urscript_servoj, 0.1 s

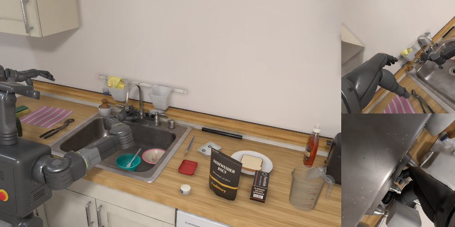R joints 102 18 -107 68 5 -58 17, 795 -170 46, 68 -73 -9, 73 68 -1, 31, tips 15 26 123, 23 72 125, 6 72 124, -10 40 65, -21 39 59. L joints 112 58 -45 123 80 -81 43, 441 175 290, 50 -23 -84, -76 35 -55, 96, tips 15 12 123, 21 -106 124, 4 -106 125, -13 -107 122, -28 -104 102. Torso joints 182. Base. Camera -639 -949 865, 83 33 -45, 38 -92 2
servoj([1.7772, 0.3188, -1.8631, 1.1816, 0.0787, -1.0076, 0.2914]) # right
rq_move(173) # right
set_thumb([0.015, 0.026, 0.123]) # right
set_index([0.023, 0.072, 0.125]) # right
set_middle([0.006, 0.072, 0.124]) # right
set_ring([-0.010, 0.040, 0.065]) # right
set_little([-0.021, 0.039, 0.059]) # right
servoj([1.9600, 1.0207, -0.7829, 2.1546, 1.3924, -1.4055, 0.7505]) # left
rq_move(0) # left
set_thumb([0.015, 0.012, 0.123]) # left
set_index([0.021, -0.106, 0.124]) # left
set_middle([0.004, -0.106, 0.125]) # left
set_ring([-0.013, -0.107, 0.122]) # left
set_little([-0.028, -0.104, 0.102]) # left
set_torso([0.182])
set_base([0.000, 0.000, 0.0000])

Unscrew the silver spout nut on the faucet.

servoj([1.7536, 0.2337, -1.8500, 1.0370, 0.1008, -1.0467, 0.2821]) # right
rq_move(150) # right
set_thumb([0.015, 0.018, 0.124]) # right
set_index([0.024, 0.075, 0.125]) # right
set_middle([0.006, 0.075, 0.125]) # right
set_ring([-0.010, 0.040, 0.066]) # right
set_little([-0.021, 0.039, 0.060]) # right
servoj([1.9594, 1.0202, -0.7832, 2.1539, 1.3920, -1.4046, 0.7502]) # left
set_base([0.000, 0.000, -0.0002])
